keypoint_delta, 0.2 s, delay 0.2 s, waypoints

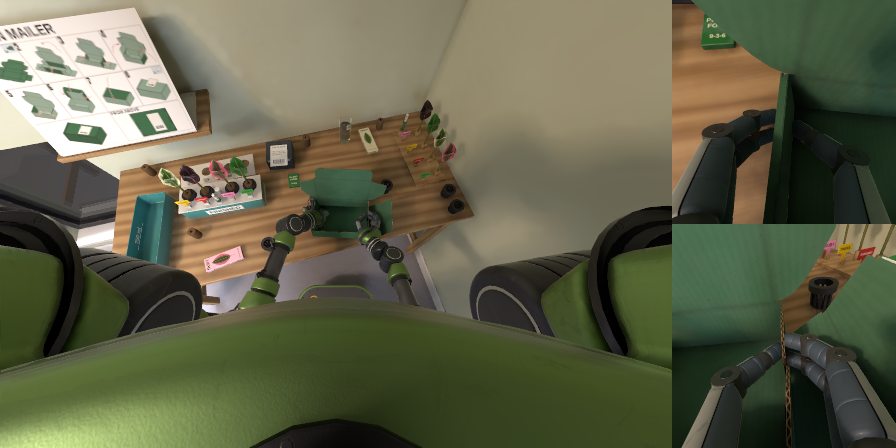R 133 864 374, 5 40 91, 100 0 -6, 0, tips 0 -7 145, 12 7 145, -12 7 145. L -85 881 409, 0 76 65, 100 3 -3, 11, tips 0 15 143, 12 -13 144, -12 -13 144. Base. Head 0 69. Camera 910, 0 93 36, 100 0 0

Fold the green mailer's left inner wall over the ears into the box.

R500503502496501500505500499t500522487i500482491m500480489 L514506500465501502487499498t500482492i500515494m500514495 B500499500
